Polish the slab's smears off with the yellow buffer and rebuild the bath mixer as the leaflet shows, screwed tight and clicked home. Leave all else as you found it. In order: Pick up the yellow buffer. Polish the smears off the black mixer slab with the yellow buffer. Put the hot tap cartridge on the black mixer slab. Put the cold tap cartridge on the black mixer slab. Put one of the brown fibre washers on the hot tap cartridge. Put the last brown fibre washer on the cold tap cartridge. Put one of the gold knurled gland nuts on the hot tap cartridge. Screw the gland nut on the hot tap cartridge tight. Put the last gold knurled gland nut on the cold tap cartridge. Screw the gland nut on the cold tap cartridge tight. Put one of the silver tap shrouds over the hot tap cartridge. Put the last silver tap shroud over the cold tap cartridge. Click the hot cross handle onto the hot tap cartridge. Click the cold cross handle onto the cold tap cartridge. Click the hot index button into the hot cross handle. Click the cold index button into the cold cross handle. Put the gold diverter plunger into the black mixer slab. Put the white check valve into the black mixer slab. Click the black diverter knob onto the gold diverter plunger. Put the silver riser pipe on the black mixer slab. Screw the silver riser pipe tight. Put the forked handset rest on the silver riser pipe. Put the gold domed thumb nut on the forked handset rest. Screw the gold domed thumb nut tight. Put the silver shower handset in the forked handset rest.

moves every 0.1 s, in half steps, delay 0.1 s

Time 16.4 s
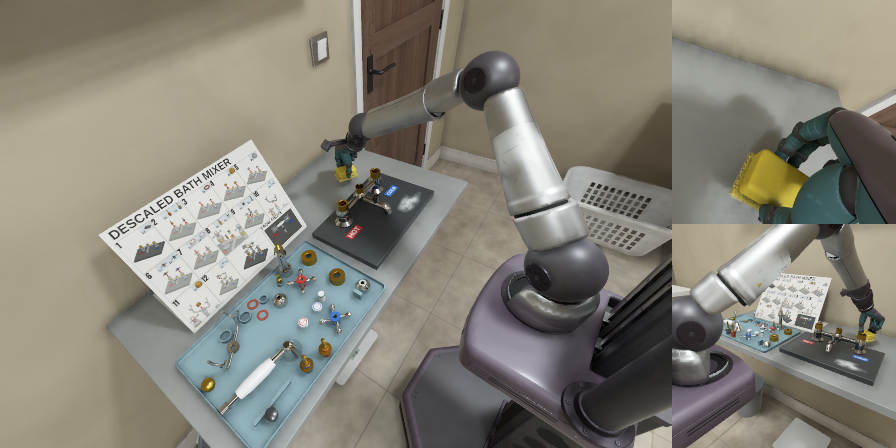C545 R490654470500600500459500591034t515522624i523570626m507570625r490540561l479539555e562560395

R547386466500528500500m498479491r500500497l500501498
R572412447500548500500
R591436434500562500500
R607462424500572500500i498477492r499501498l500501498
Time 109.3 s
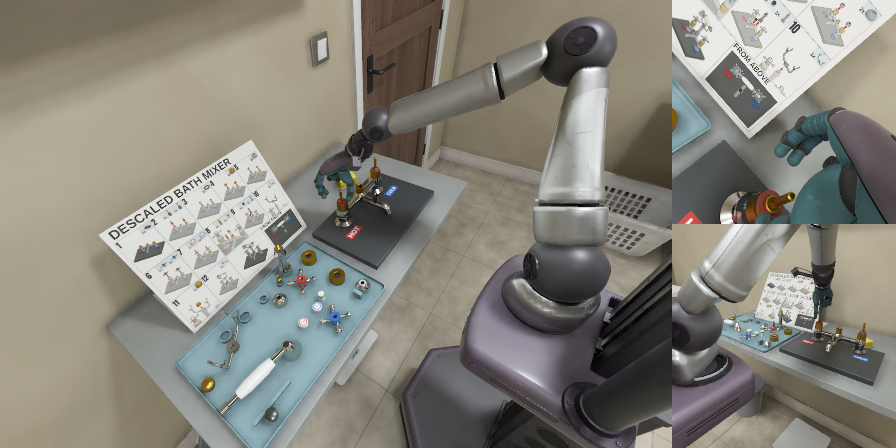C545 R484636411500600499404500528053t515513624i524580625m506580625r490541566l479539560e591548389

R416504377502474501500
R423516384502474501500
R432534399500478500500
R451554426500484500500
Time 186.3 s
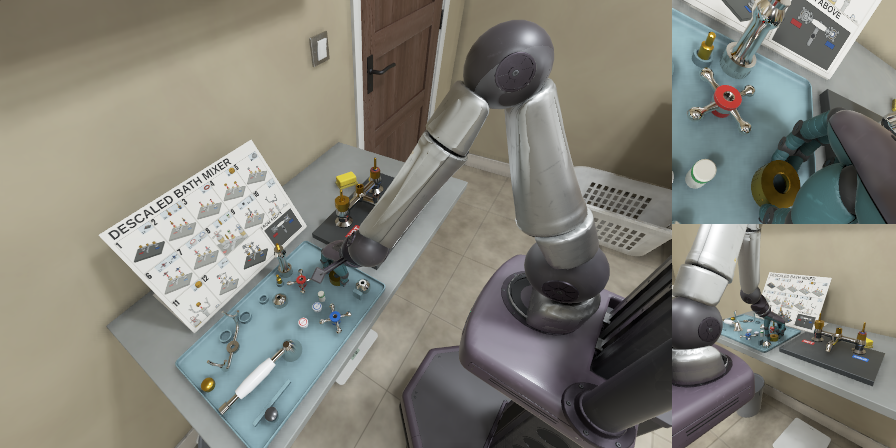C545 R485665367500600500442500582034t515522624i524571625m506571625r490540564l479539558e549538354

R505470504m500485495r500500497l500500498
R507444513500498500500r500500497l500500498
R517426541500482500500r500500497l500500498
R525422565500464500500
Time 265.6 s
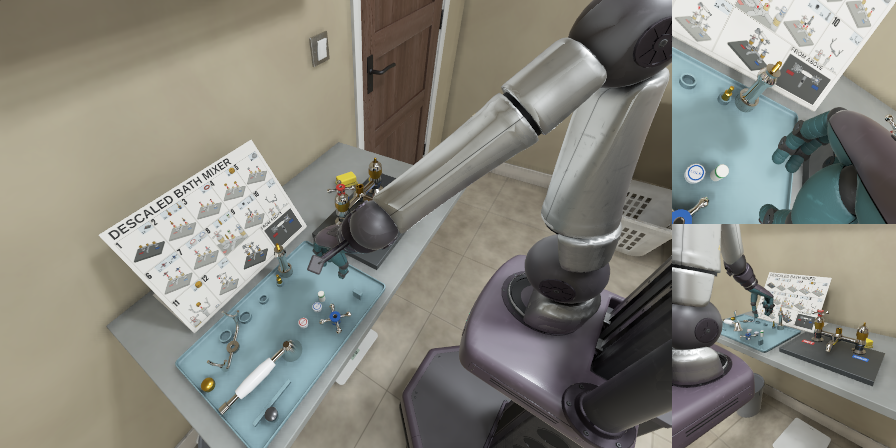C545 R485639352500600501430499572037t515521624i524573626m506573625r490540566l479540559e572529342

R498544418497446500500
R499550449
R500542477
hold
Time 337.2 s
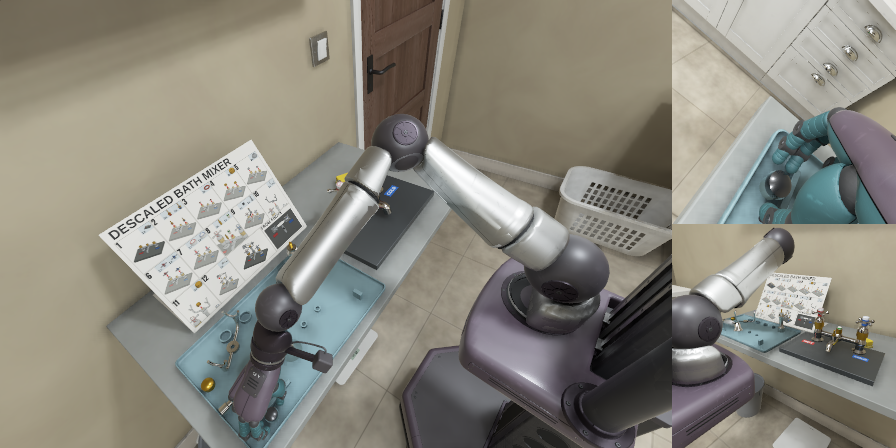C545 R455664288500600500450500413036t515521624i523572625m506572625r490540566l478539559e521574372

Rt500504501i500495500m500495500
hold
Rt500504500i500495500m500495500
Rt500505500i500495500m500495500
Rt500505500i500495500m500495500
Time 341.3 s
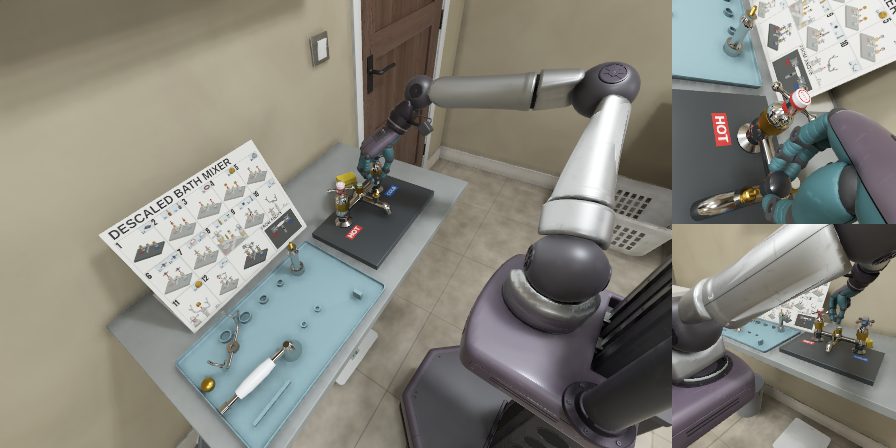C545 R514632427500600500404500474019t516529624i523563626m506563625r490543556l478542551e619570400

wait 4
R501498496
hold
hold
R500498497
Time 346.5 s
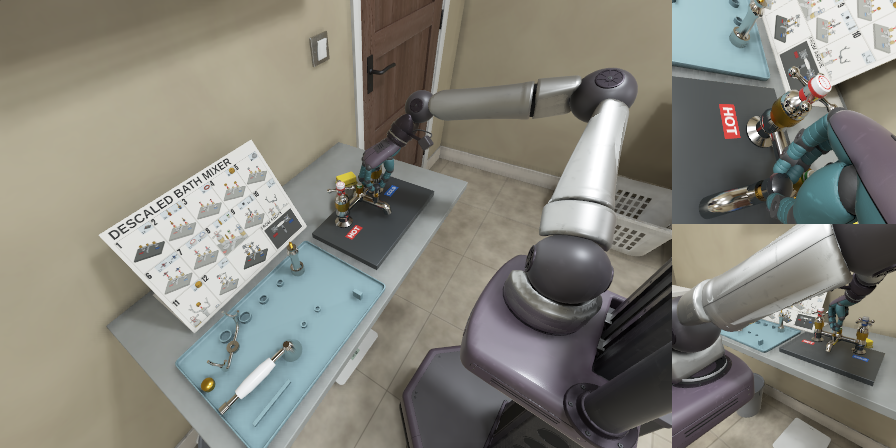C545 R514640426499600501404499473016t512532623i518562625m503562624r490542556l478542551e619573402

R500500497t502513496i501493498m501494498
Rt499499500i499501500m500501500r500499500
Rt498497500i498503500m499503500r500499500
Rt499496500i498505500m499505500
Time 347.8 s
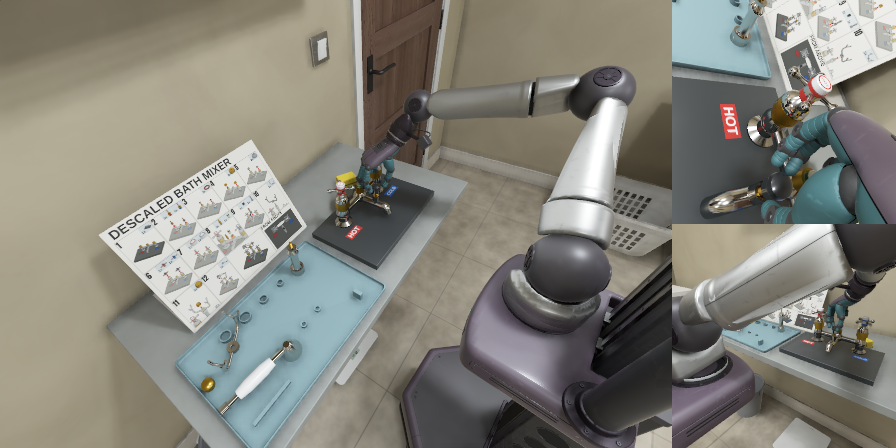C545 R514640426500600500404500474031t514524624i524570625m506569625r490540565l478539558e619572401

Rl501500501
R501482498
R501450498l500500501e503490492
R491416488t501496500i500504500m500504500e495472484
R472392471
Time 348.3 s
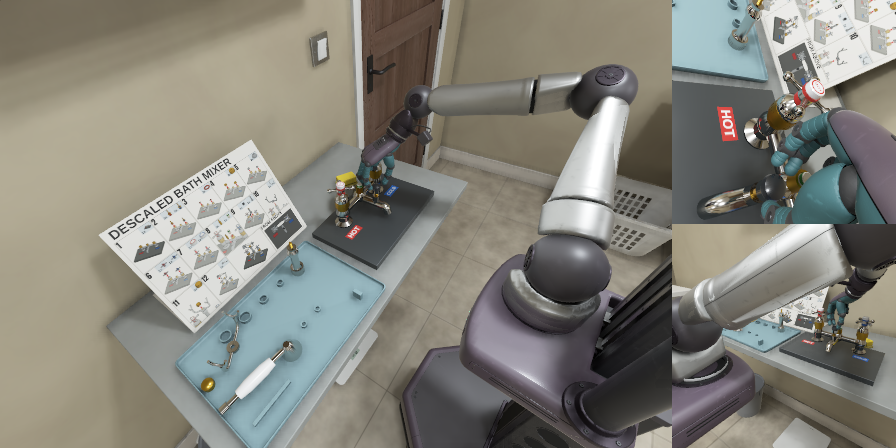C545 R514636426500600500404500474031t514524624i524570625m506569625r490540566l479539559e619571401

R443404446500502500500i500503500
R413440420500504500500
R395478401500506500500
R385500391
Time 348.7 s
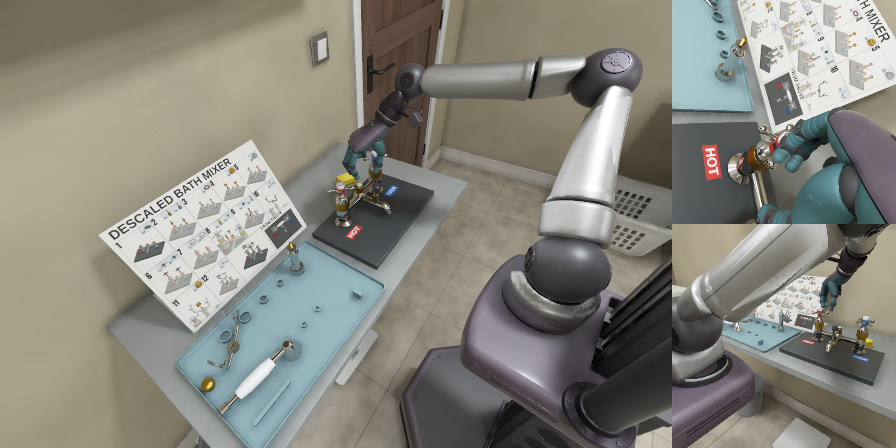C545 R504622417500600500403500475038t515520624i524573625m506573625r490540566l478539560e614563397

R383508389499506502500e408462494
R383508389499506502500e399466493
R385510391e394468486
R385508391502506501500e388470479
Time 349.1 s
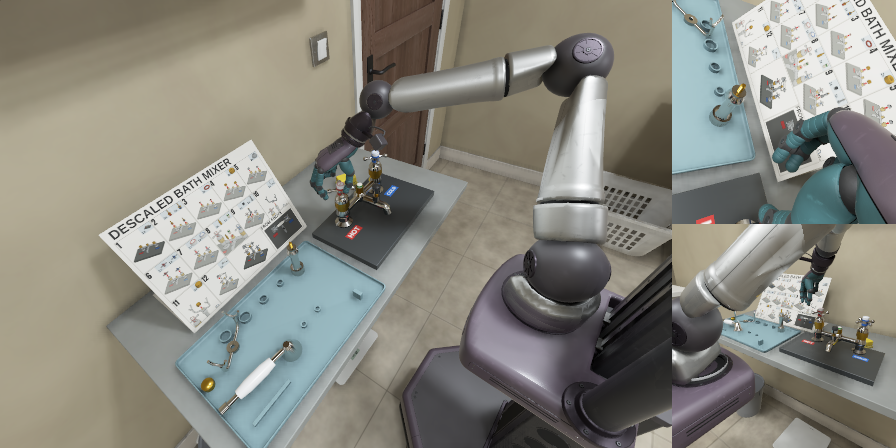C545 R484623399501600500402500478038t515520624i524573625m506573625r490540566l478539560e598556396

R384508392e382474472
R384508392500506503500
R404520408
R435536437
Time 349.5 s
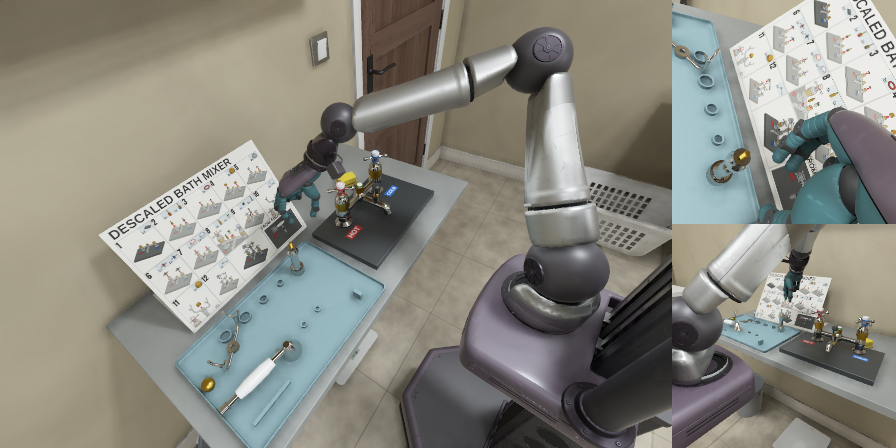C545 R464625381500600500402500481038t515520624i524573625m506573625r490540566l478539560e578551392

R467540467
R490528487
hold
hold
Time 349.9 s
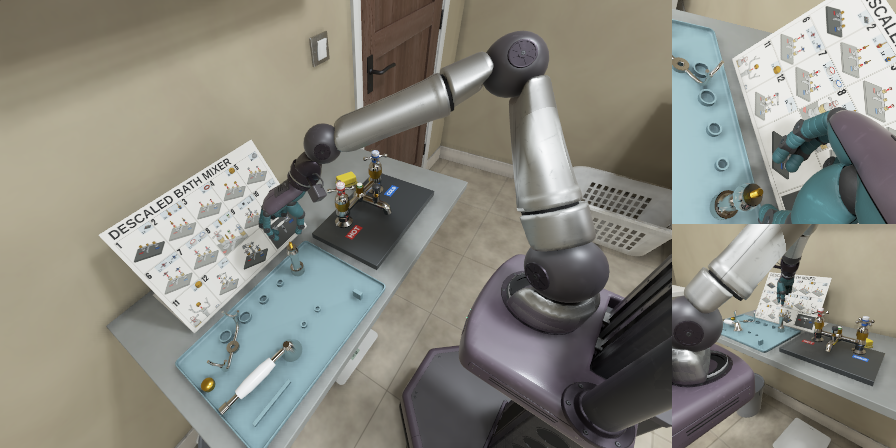C545 R457631375500600500402500482038t515520624i524573625m506573625r490540566l478539560e568551389

R503500500500500500500
hold
R502504501
R503524502
R503550502
R504570501
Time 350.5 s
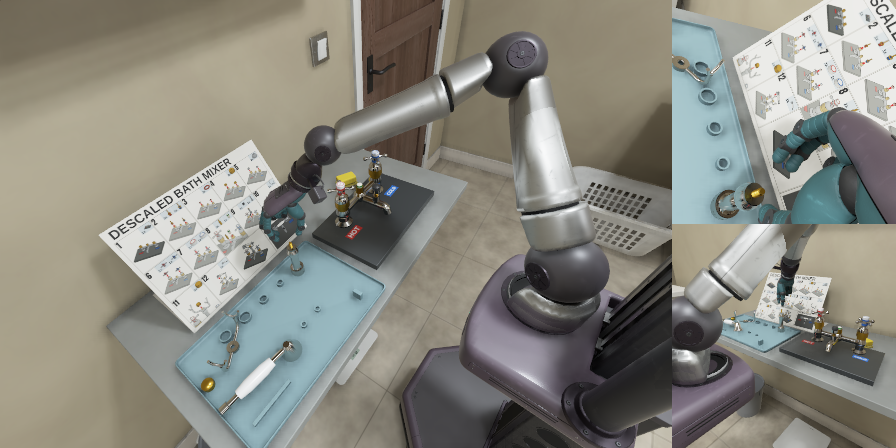C545 R457632375500600500402500482038t515520624i524573625m506573625r490540566l478539560e568552389

R504574501
R504562501
R503546500
R501524498
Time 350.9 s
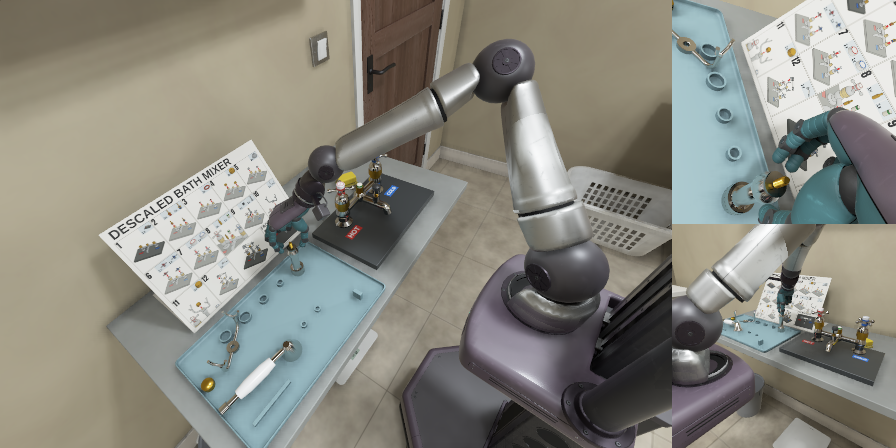C545 R458644375500600500402500482038t515520624i524573625m506573625r490540566l478539560e564555391

hold
R503502500
hold
hold
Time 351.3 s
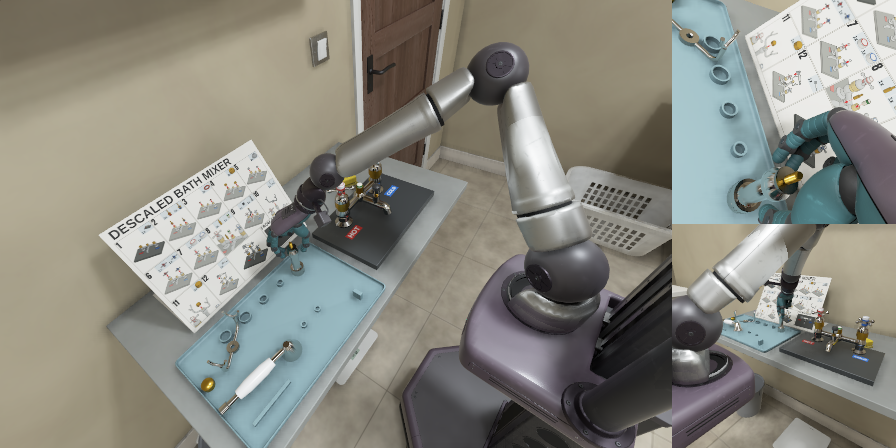C545 R458647375500600500402500482038t515520624i524573625m506573625r490540566l478539560e563555392

hold
hold
R503498502
hold
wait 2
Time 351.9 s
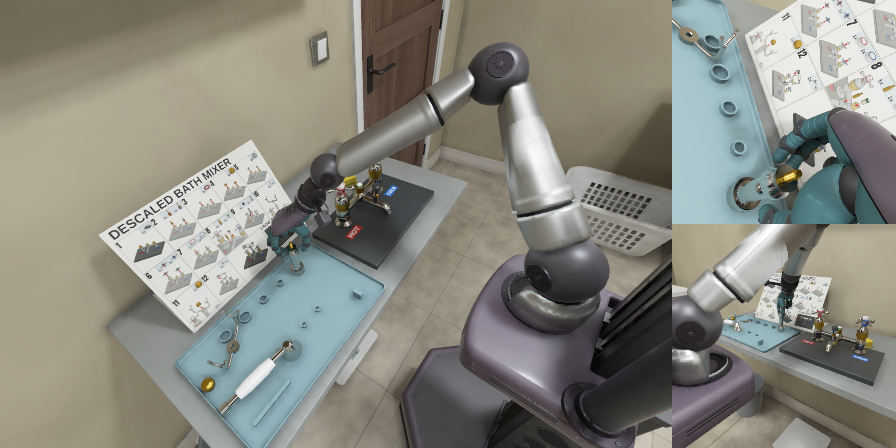C545 R458647376500600500402500482038t515520624i524573625m506573625r490540566l478539560e563555392

hold
R501498498
R501498496t500504500i500495500m500496500
hold
Ri500495500m500496500
Rt500503500i500495500m500496500
Ri500495500m500496500
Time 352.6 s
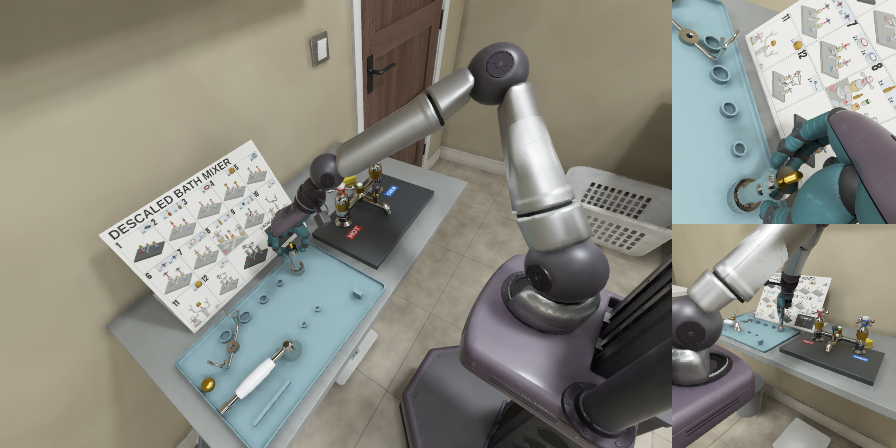C545 R458647375500600500402500482030t515524624i524569625m506569625r490540566l478539560e563555392

Rt500502501i500495500m500496501
Rt500498501i500501500m500496501
Rt500503499i500498499m500499499
Rt501512497i499494498m500496497r500500498l501500498
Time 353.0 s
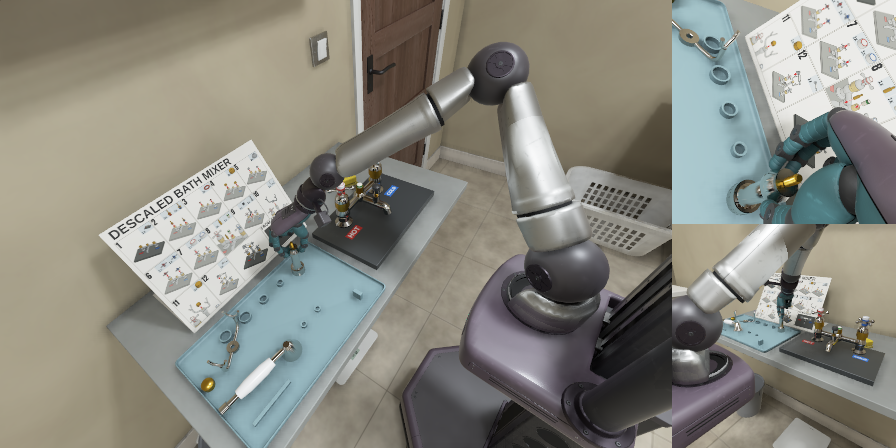C545 R458647375500600500402500482026t515524625i524565626m506565626r490540566l478539560e563555392

Rt501516496i499492498m500495497r500500497
R503494502m500494498r500500497l501500497
R512474514500498500500i499492498m500493498r500500497e522506514
R524448531500494500500r500500497l501500498
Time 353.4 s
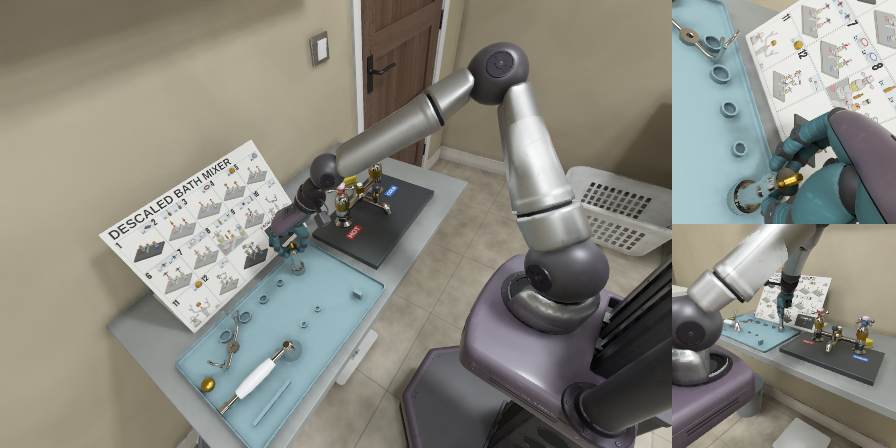C545 R458647375500600500402500482023t515526624i524564625m506565625r490540563l479539557e563555392

R538416549500488500500t501515496r500500497l500500498
R548392562500486500500m499493497r500500497l500500498
R553380569500484500500t502517495i498491498m499492497l500500498
R554376570500482500500t502519494i498490497m499491496r500501497l500501498
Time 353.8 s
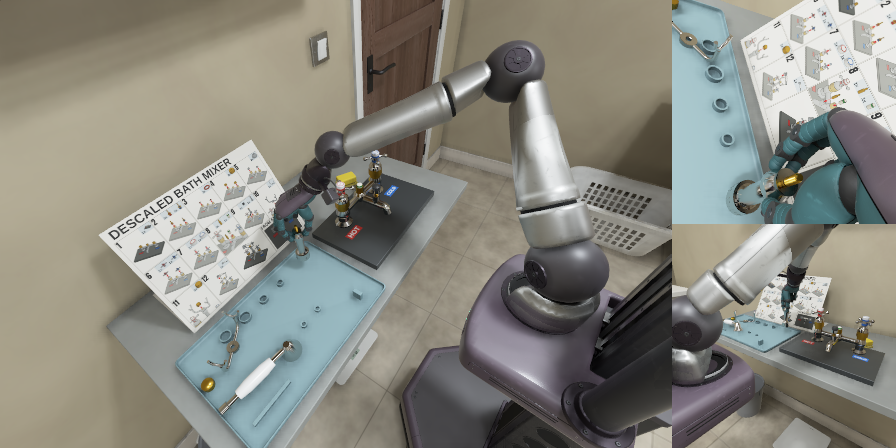C545 R463636382500600500403500477023t515526624i524564625m507565625r490540560l479539555e573556396

R554374570500480500500t502520494i498489497l500501498
R554374570500480500500e549512512
R558380575500480500500r499501499l500501499
R563390582498480499500
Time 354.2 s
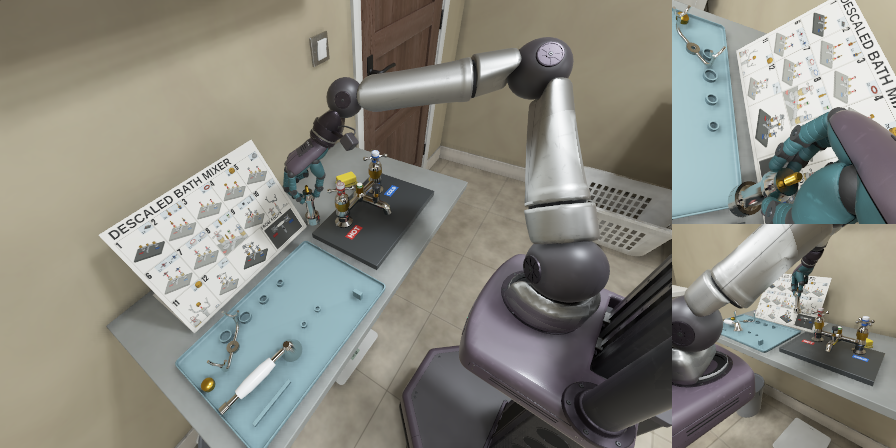C545 R472615394500600500406500467023t515527624i524564626m506564625r490541557l479540552e584557398

R572410594498476499500
R579432604498474499500r500501499l500501499
R584460613500470500500
R589484617501470498500e509548535
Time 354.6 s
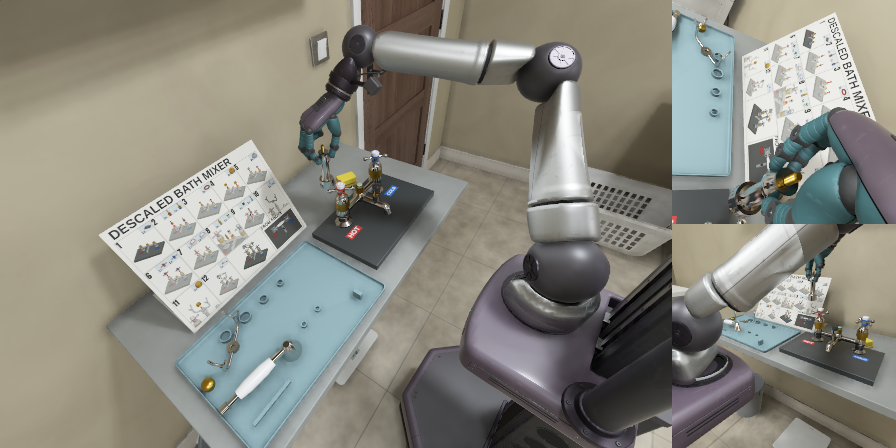C545 R483599409500600500411500454023t515527624i524564626m506564625r490542556l478541551e590560400

R586510615501468498500
R580534605501470498500
R558566578498478499500
R539588548
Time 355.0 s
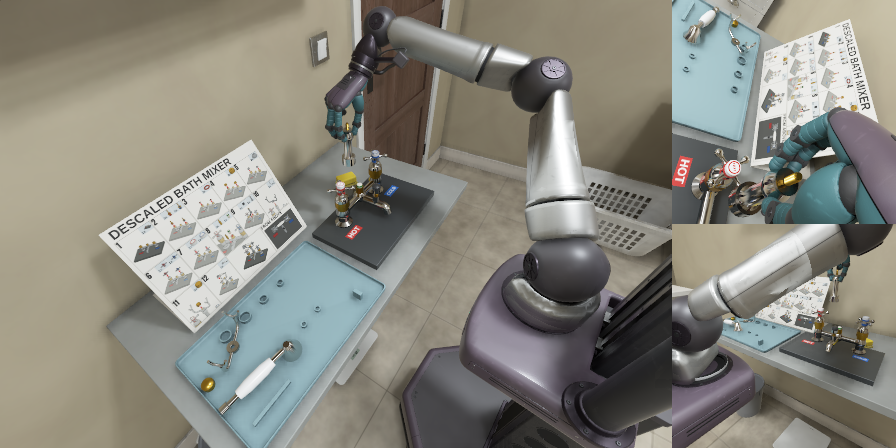C545 R497599429499600500420500439023t515527624i524564626m506564625r490542556l478542551e591568406

R518592522
R509578507
R503550500e510524510
hold
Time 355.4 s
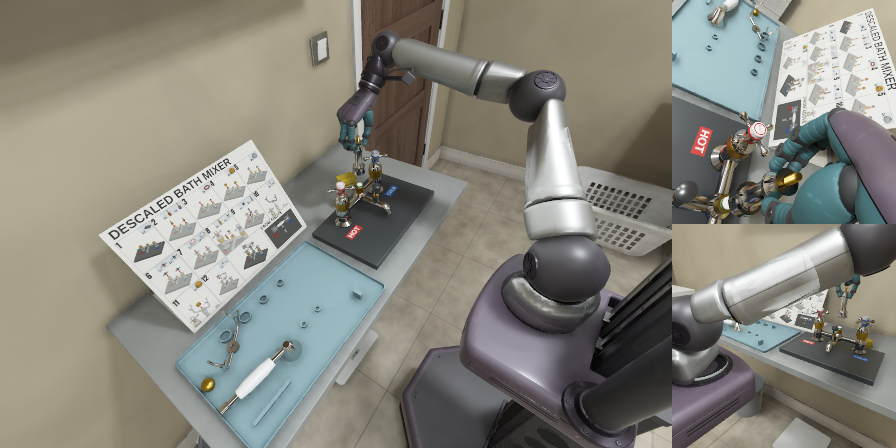C545 R502614436500600499424499435023t515527624i524564626m506564625r490542556l478542551e594575410

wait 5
R500498497
hold
hold
R499512494498500499500
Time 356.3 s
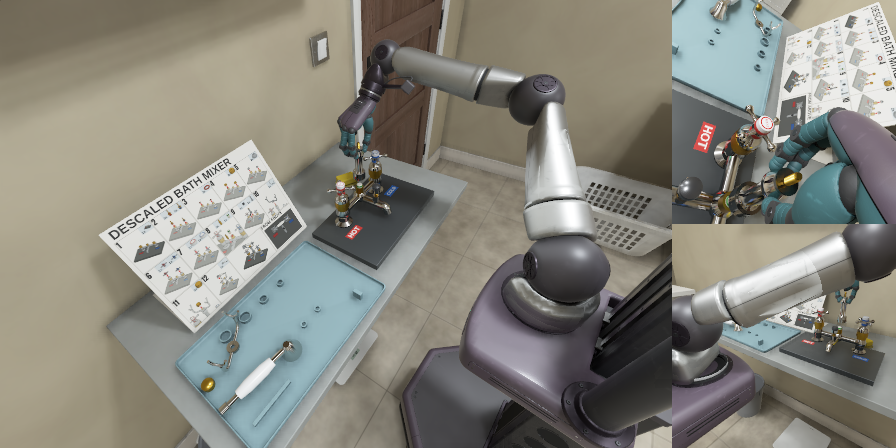C545 R502617436500600499424500435023t515527624i524564626m506564625r490542556l478542551e595577410

R499528494496500499500
R499536494
R501534496496500499500
R501524496
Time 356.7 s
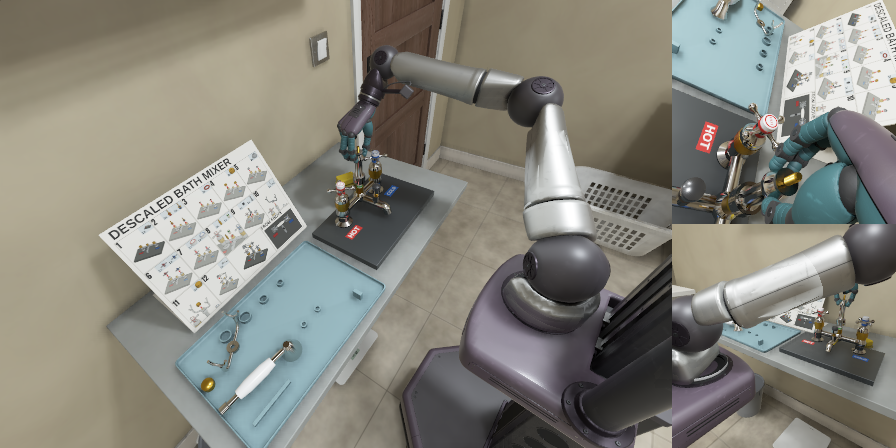C545 R502621435501600498424499435023t515527624i524564626m506564625r490542556l478542551e595579411

R501518498
R501516498
R501516498
hold
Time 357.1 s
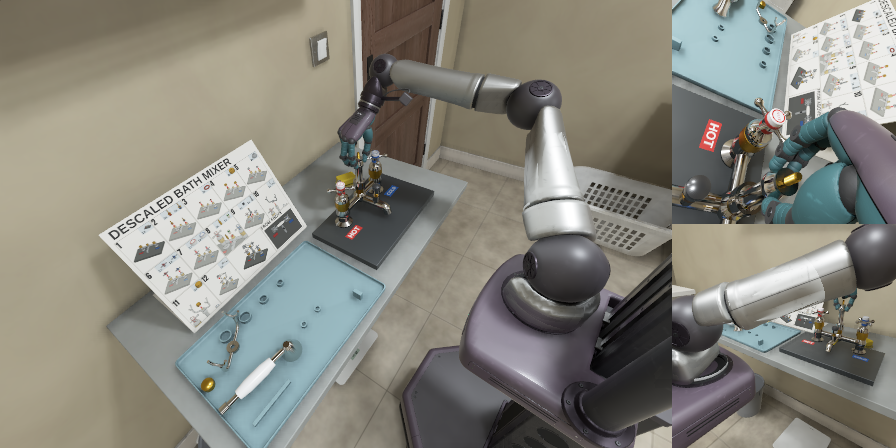C545 R502625435501600497424499436023t515527624i524564626m506564625r490542556l478542551e595581412

hold
hold
hold
hold
R501498498504548501500e548472481
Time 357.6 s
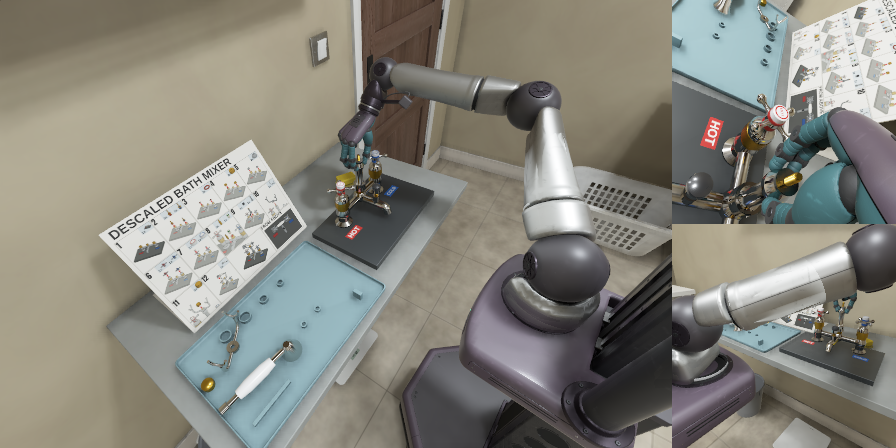C545 R502626435501600497424499436023t515527624i524564626m506564625r490542556l478542551e595581412

R501496498507594501500
R502496497507632501500
R502498497504642501500
R501498496502642501500e494334371
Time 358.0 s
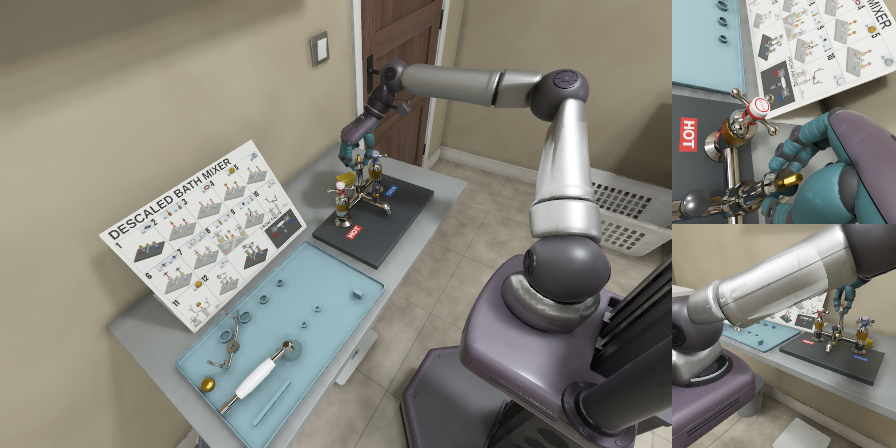C545 R502626435501600499404501472023t515527624i524564626m506564625r490542556l478542551e605572406

R501500496502638501500
R501500496502630501500
R502500497502622501500
R502498497502616501500e368420370
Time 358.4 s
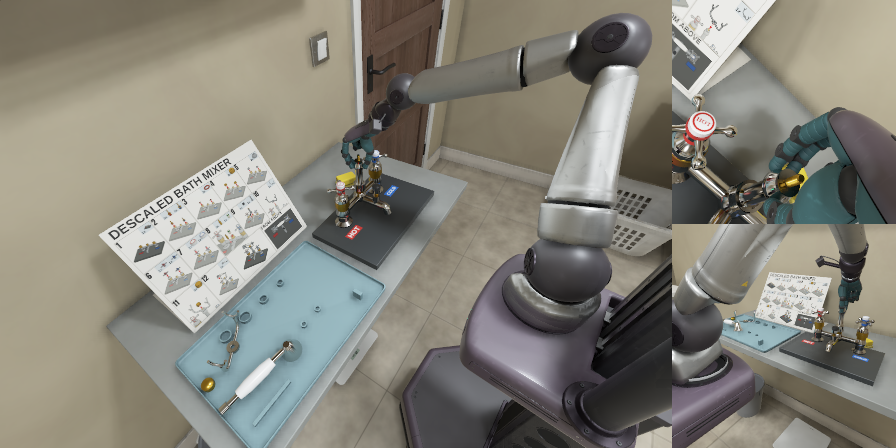C545 R501627435501600499413501550022t513527624i524563625m506565625r490542556l478542551e598544383

R502496497502614501500
R502496497503614500500
R502496497503620500500e408500472
R502496497503630500500t505518495i498489496m500490497r500501500
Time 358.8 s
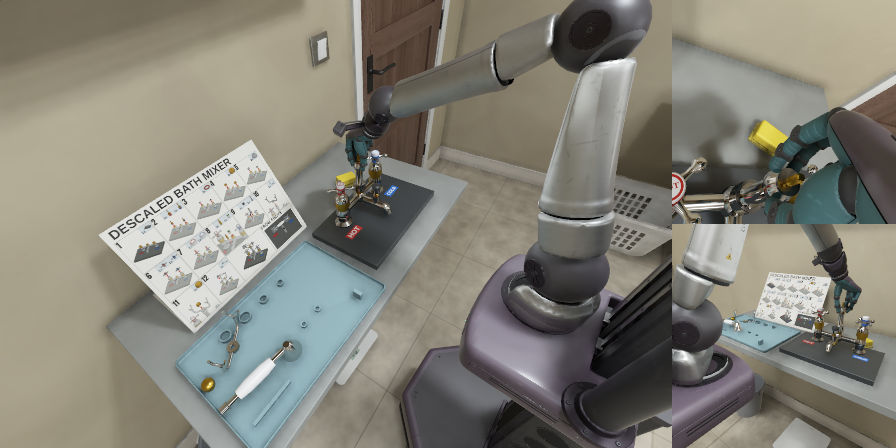C545 R501627435500600499463501593022t513528624i524564626m506566625r490542556l478542551e578534365

R502498497504612498500t502508498i499494498m500495499
R501496496502570497500t499500500i500499500m500500499r500499500
Rt499497500i500502500m500502500r500499500
Rt499496500i500504500m500504500
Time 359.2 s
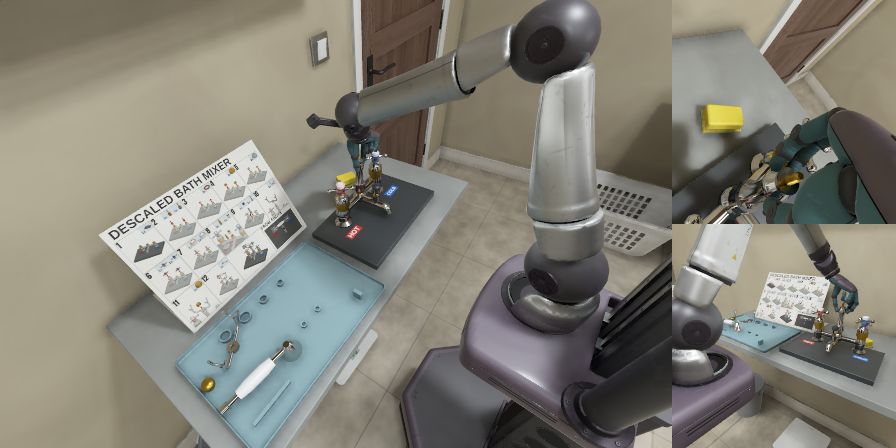C545 R501627435499600500524500597024t514527624i524565626m506567625r490543556l478542551e566536365

hold
R501498498500502500500
Ri499500500
Rm500499500
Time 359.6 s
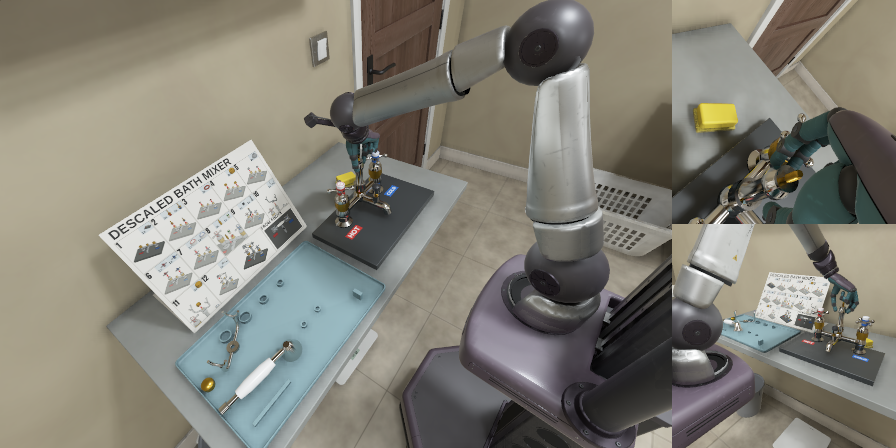C545 R501626435500600500528500596032t513523624i524569626m506570625r490542556l478542551e565536365

R503500500500470500500
R503500500500424500500
R503500500500392500500
R504498498500382500500e581486500
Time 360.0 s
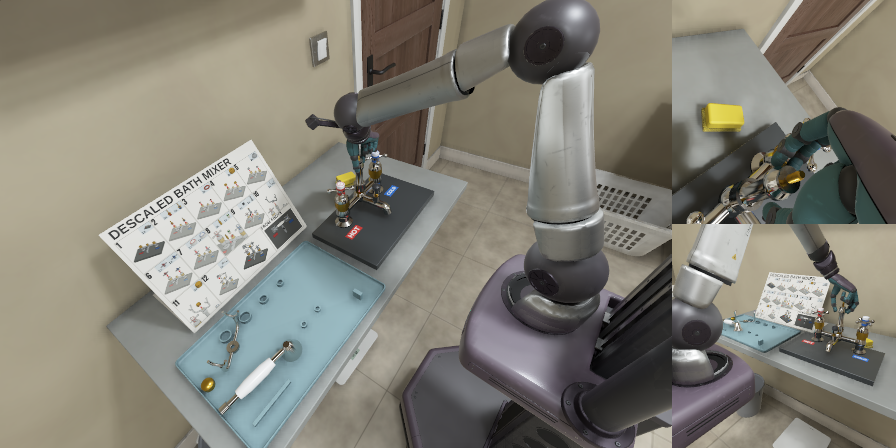C545 R501627435500600500513500599032t513523624i523569626m506570625r490542556l478542551e568535364

R503498500500386500500
R503498500502388501500
R502498501502390501500m500500499e610538583
R502498501500390503500
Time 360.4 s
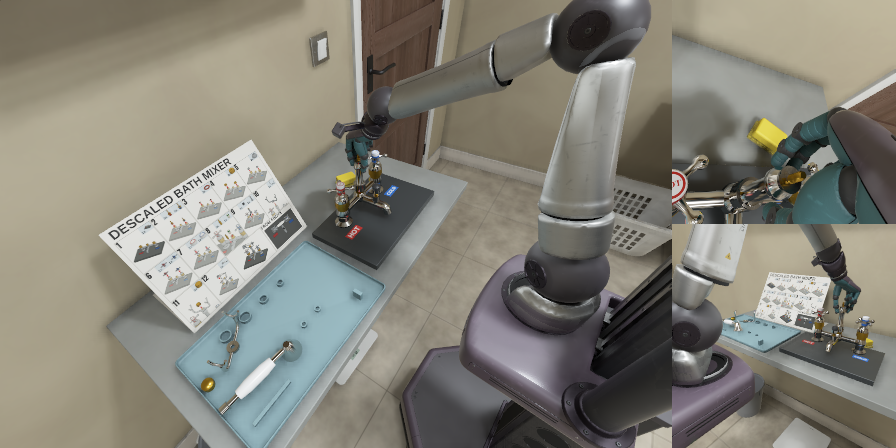C545 R502627435501600499449502586032t513523624i523569626m506570625r490542556l478542551e581534366

R502494501500382503500
R503492502499374504500i500502500r500500501l500500501e624648657
R503490502499364504500t501500500r500500503l500498504e588674657
R505492504499360504500t502504501i500493500m501497501r500498510l501497509e532676641
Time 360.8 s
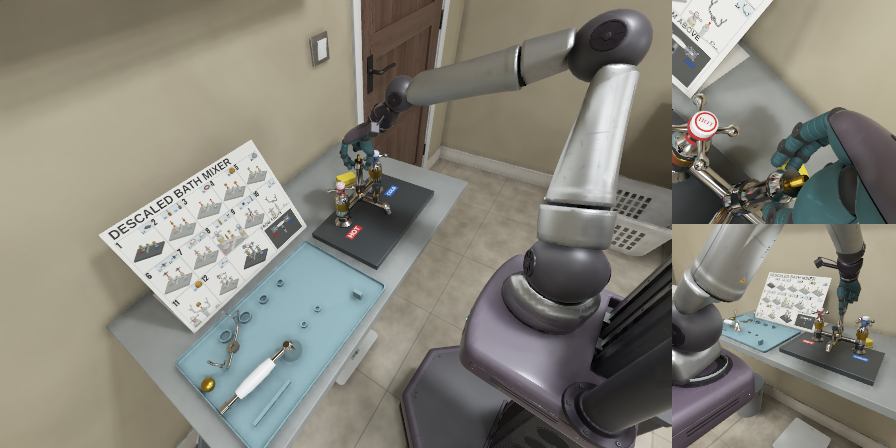C545 R501627434502600500406502535032t513523624i523570626m506570624r490542556l478542551e601549387

R503496502498356503500i500493500e472660618
R503500500497362500500t502504500i500493499m500496500
R501502498497400500500t501499500i500498499m500495500
R502502497497444500500m500495500
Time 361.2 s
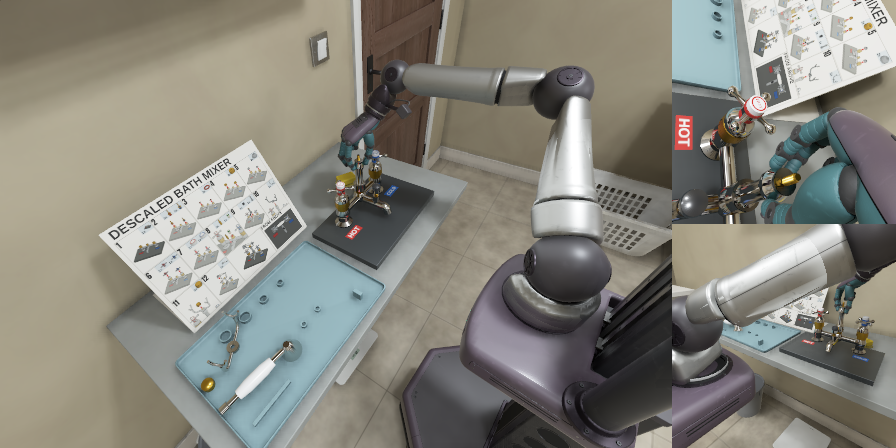C545 R502626436500600501410501456026t515525625i524566626m507567625r490540566l479539560e602575408

Rt500502499m500501500
Rt500511498i499494499m500499499r500500499l500500499
Rt501518496i499490498m500493497r500500497l501500497
Rt502522493i498487496m499489495
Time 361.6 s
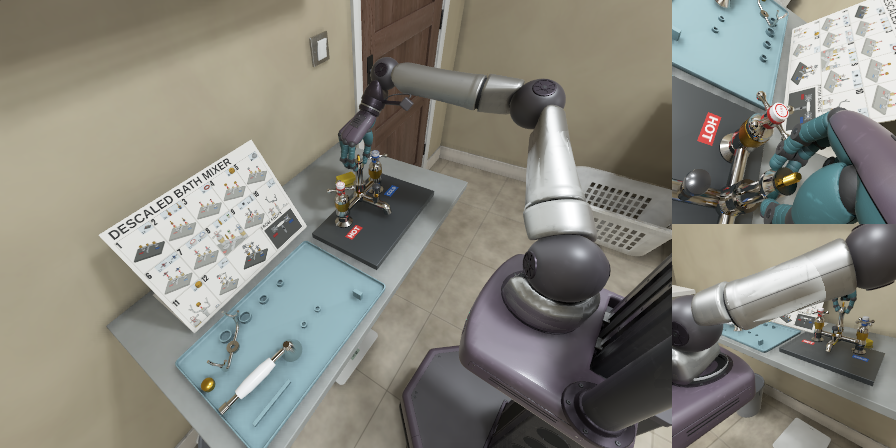C545 R502626435499600500424500435025t515526624i524566626m506566625r490540566l479539560e596580411

R501498496501526498500t502520494r500500497l501501497
R502498497501572498500t502521494i498486496m499489496r500500497l501500497
R502498497501612498500r500500497l500500498e577414440
R502500497502636501500r500500497l500500498
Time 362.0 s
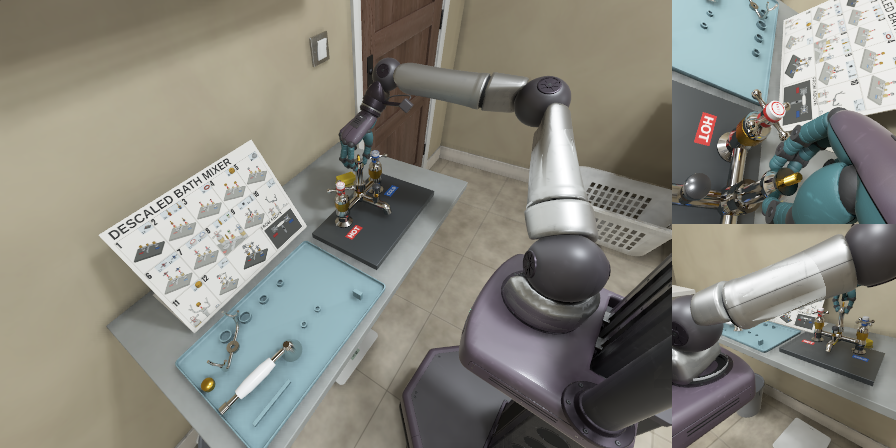C545 R502627435501600500415501447023t514527624i524565626m506564625r490540562l479540556e600577410

R502500497500642503500
R501502496500640503500t504522493r500501497l500501498
R501502496500634503500
R502502497502624501500
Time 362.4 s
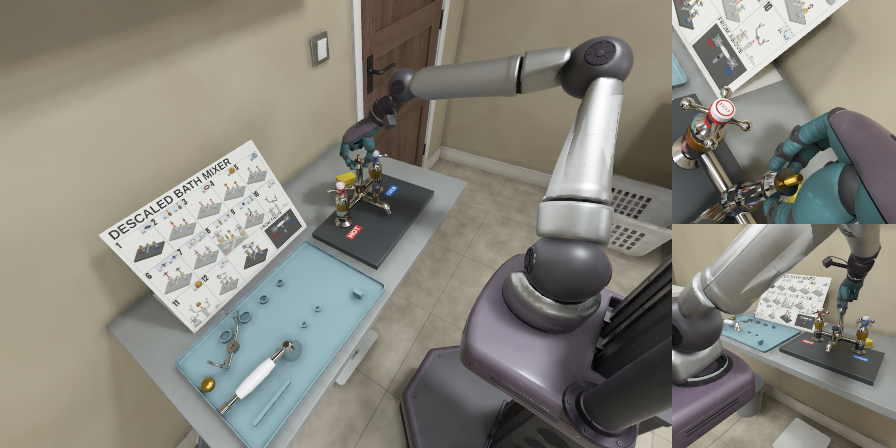C545 R502627435501600500403501523022t513527624i524564626m505564625r490540559l479540553e605554393

R502502497502616501500t506522493i498488496r499501499l500501498e368402357
R504500495502612501500
R502500497502612501500e394468418
R502500497502616501500t507521494r500502499
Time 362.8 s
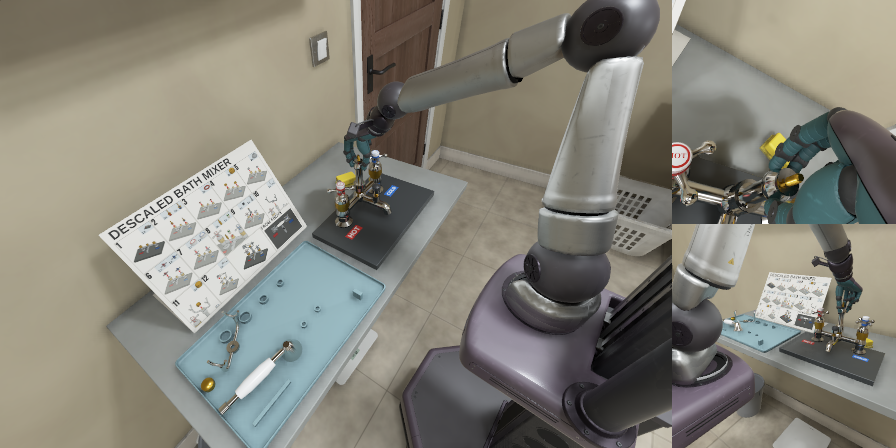C545 R502627435501600499440501580022t513528624i524564626m505565625r490541557l478541551e584535369

R500500497503626500500
R500500497503628500500t504516496i498490497m500492497e411522510
R498498496503596500500t500506499i499496499m500497499r500499500
Rt499499500i500501500m500501500
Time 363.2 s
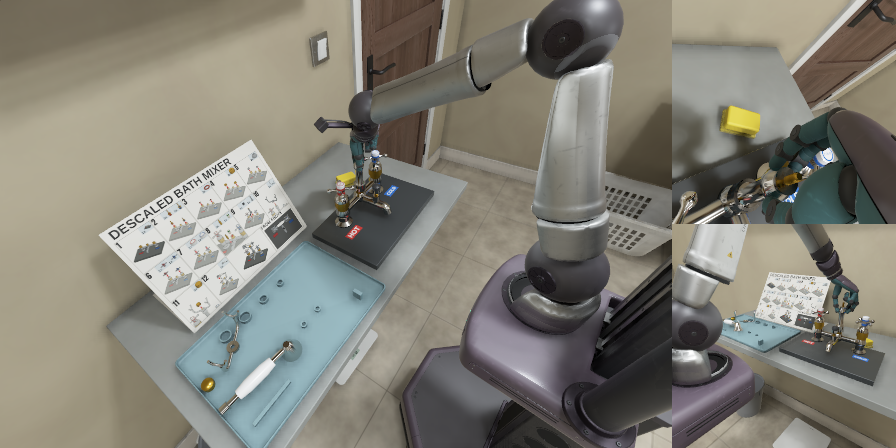C545 R502627435500600499506501600022t515527624i524565626m505564625r490543556l478541551e569535363

R501498496501520498500t500497500i500503500m500503500
Rt501495500i500505500m500505500
Rt501496500i500506500m500505500r500499502l500499501
Rt501498500i500504499m501504500r500499506l501498505
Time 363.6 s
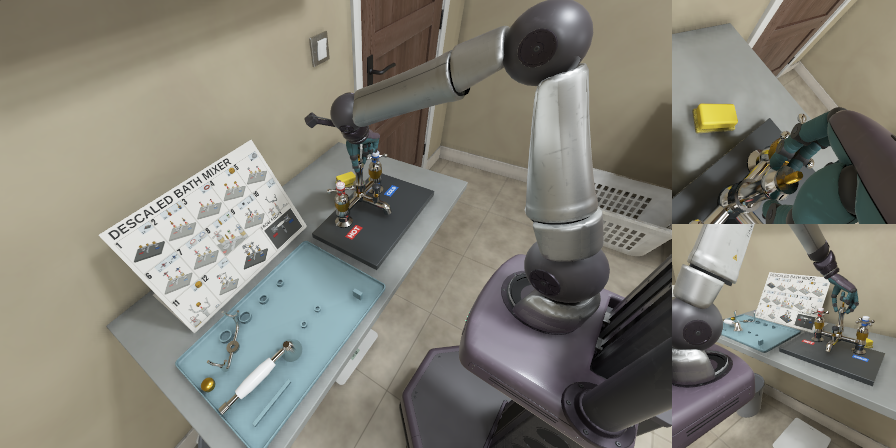C545 R501627435500600500528500596030t513524624i524569626m505569625r490542556l478541551e565536365

Rt501500500i500501500m501501500r500499505l500499504
R503500500500492500500i500499500m501499500l500499503
R503500500500452500500r500500502l500500502
R503500500500408500500r500500502
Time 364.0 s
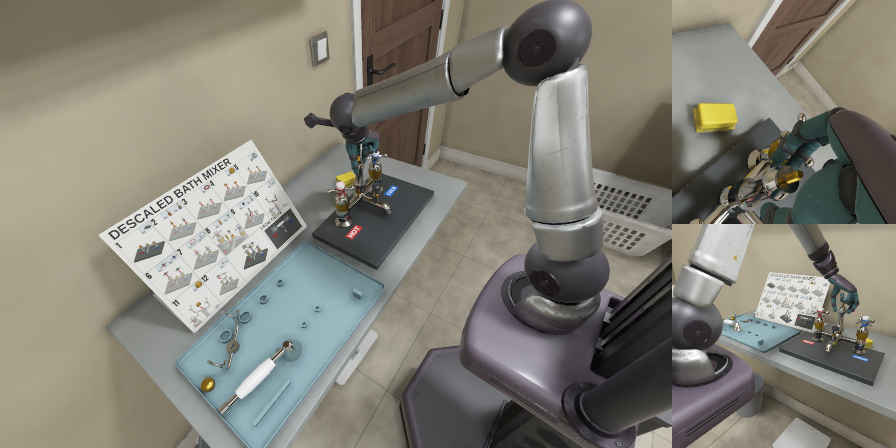C545 R501627435500600500528500596034t514522624i524572626m506572625r490540562l478539555e565536365

R504498498500386500500r500500502l501500502
R504498498500384500500r500500502e581490507
R503498500500388500500r500500502l500500502
R502498501502390501500r500500502l500500502
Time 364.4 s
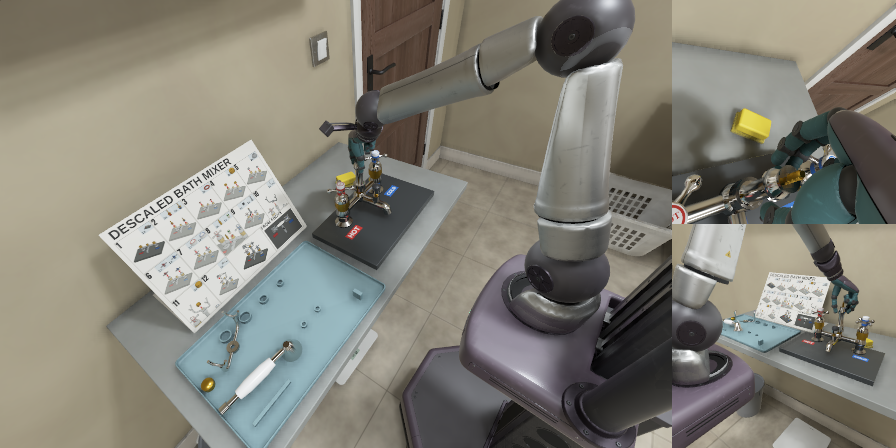C545 R502627435501600499472501596034t514523624i524571626m506571625r490540564l479539557e575533363

R503498502500390503500e618548596
R502496501500386503500
R503494502499378504500
R503490502499370504500e614658660
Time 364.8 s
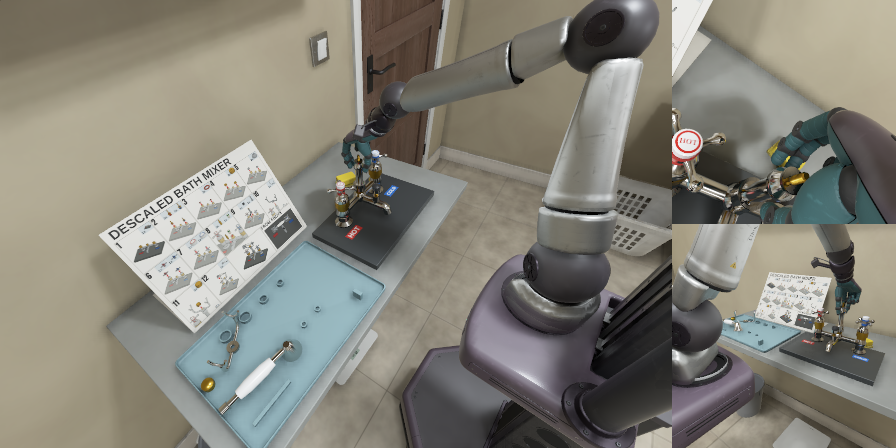C545 R502628434502600500420502560034t514523624i524571626m506571625r490540566l478539559e592540377

R505490504499362504500
R505492504499358504500t501505500i500494500m500495500
R503496502498354503500
R501500498497374500500t500505500i500494500m500495500
